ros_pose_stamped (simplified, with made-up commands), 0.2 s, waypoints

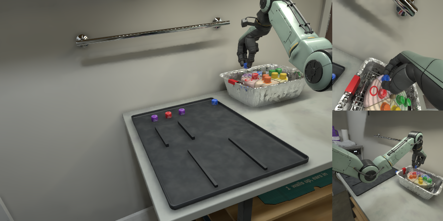R 814 106 155, 0 0 -100, 98 17 0, 18, tips 20 37 148, 31 74 149, 8 75 149, -13 51 68. Camera -122 405 386, 91 7 -41, 3 -99 -10
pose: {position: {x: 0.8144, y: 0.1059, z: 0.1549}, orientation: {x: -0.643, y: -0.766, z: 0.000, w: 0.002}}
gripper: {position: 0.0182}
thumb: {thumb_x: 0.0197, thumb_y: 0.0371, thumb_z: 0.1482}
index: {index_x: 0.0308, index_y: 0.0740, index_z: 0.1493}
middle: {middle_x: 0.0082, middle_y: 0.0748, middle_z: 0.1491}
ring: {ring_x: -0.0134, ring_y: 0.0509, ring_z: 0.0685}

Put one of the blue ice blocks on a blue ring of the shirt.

pose: {position: {x: 0.8351, y: 0.0587, z: 0.1556}, orientation: {x: -0.643, y: -0.766, z: -0.001, w: 0.000}}
gripper: {position: 0.0033}
thumb: {thumb_x: 0.0204, thumb_y: 0.0422, thumb_z: 0.1471}
index: {index_x: 0.0304, index_y: 0.0715, index_z: 0.1486}
middle: {middle_x: 0.0082, middle_y: 0.0723, middle_z: 0.1482}
ring: {ring_x: -0.0133, ring_y: 0.0501, ring_z: 0.0691}
